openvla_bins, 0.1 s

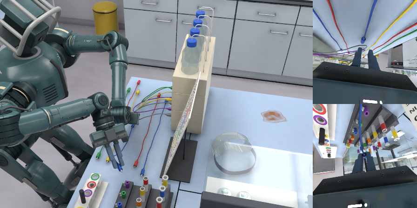R -124 193 1136, 33 94 -4, 89 -30 35, 12. L -113 63 1495, 12 10 99, -98 -11 14, 19. Base. Camera 1048, 0 -77 -64

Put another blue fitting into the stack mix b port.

128 128 128 128 128 128 0 130 130 130 128 128 128 44 128 128 128
